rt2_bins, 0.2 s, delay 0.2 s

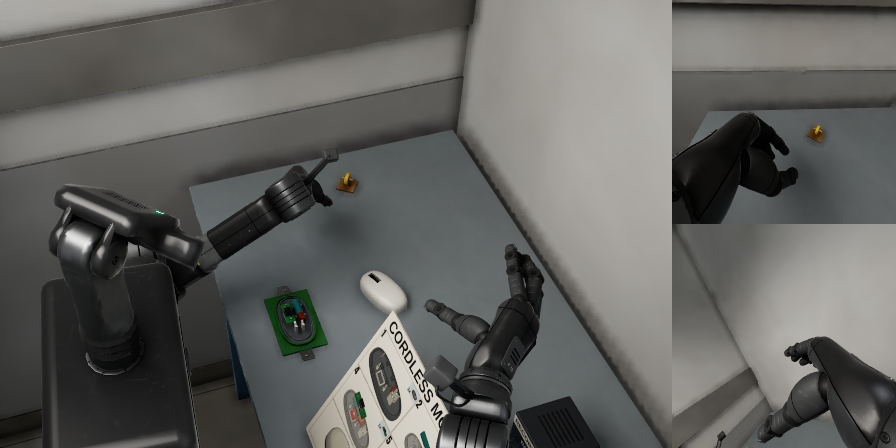R 438 -35 507, -5 98 -20, 90 13 42, 96, tips 15 -12 123, 21 106 124, 4 106 125, -13 107 122, -28 104 102. L 385 561 110, 57 19 -80, 32 -95 0, 11, tips 15 -29 124, 15 -64 125, 7 -44 74, -10 -41 66, -21 -39 59. Base. Camera 114 -647 1300, 17 68 -72, 97 -24 0

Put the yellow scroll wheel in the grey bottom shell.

0 128 128 128 128 128 128 0 128 128 128 128 128 128 128 128 128 128 128 128 128 128 128 136 138 125 130 124 156 228 128 128 128 128 128 128 128 128 128 128 128 128 128 128 128 128 128 128
